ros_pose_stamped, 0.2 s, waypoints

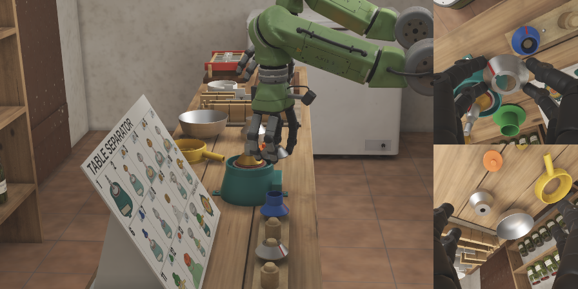R 542 -278 204, 34 -6 -94, 73 65 22, 126, tips 18 -71 146, 18 71 147, -18 71 147, -18 -71 147. L 507 144 138, -1 0 -100, 46 89 0, 46, tips 19 31 146, 18 -31 146, -18 -31 146, -18 31 146. Base. Camera 476 1462 594, 11 -94 -32, -99 -10 -3
right_pose: {position: {x: 0.5418, y: -0.2782, z: 0.2038}, orientation: {x: 0.416, y: 0.892, z: 0.044, w: 0.170}}
right_gripper: {position: 0.1261}
right_thumb: {thumb_x: 0.0184, thumb_y: -0.0714, thumb_z: 0.1464}
right_index: {index_x: 0.0184, index_y: 0.0711, index_z: 0.1471}
right_middle: {middle_x: -0.0184, middle_y: 0.0708, middle_z: 0.1465}
right_ring: {ring_x: -0.0184, ring_y: -0.0706, ring_z: 0.1470}
left_pose: {position: {x: 0.5069, y: 0.1436, z: 0.1383}, orientation: {x: -0.239, y: -0.971, z: 0.000, w: 0.003}}
left_gripper: {position: 0.0458}
left_thumb: {thumb_x: 0.0187, thumb_y: 0.0312, thumb_z: 0.1462}
left_index: {index_x: 0.0184, index_y: -0.0305, index_z: 0.1462}
left_middle: {middle_x: -0.0184, middle_y: -0.0312, middle_z: 0.1463}
left_ring: {ring_x: -0.0184, ring_y: 0.0313, ring_z: 0.1464}
base: {forward: 0.0000, left: 0.0000, turn_left: 0.000}

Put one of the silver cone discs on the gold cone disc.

right_pose: {position: {x: 0.5417, y: -0.2783, z: 0.2037}, orientation: {x: 0.416, y: 0.892, z: 0.044, w: 0.170}}
right_gripper: {position: 0.1259}
right_thumb: {thumb_x: 0.0184, thumb_y: -0.0706, thumb_z: 0.1471}
right_index: {index_x: 0.0184, index_y: 0.0715, index_z: 0.1469}
right_middle: {middle_x: -0.0184, middle_y: 0.0710, middle_z: 0.1470}
right_ring: {ring_x: -0.0184, ring_y: -0.0715, ring_z: 0.1469}
left_pose: {position: {x: 0.5259, y: 0.1030, z: 0.1606}, orientation: {x: -0.314, y: -0.949, z: 0.002, w: -0.001}}
left_gripper: {position: 0.0308}
left_thumb: {thumb_x: 0.0186, thumb_y: 0.0293, thumb_z: 0.1458}
left_index: {index_x: 0.0184, index_y: -0.0278, index_z: 0.1456}
left_middle: {middle_x: -0.0184, middle_y: -0.0280, middle_z: 0.1457}
left_ring: {ring_x: -0.0184, ring_y: 0.0277, ring_z: 0.1456}
base: {forward: 0.0001, left: 0.0000, turn_left: 0.000}
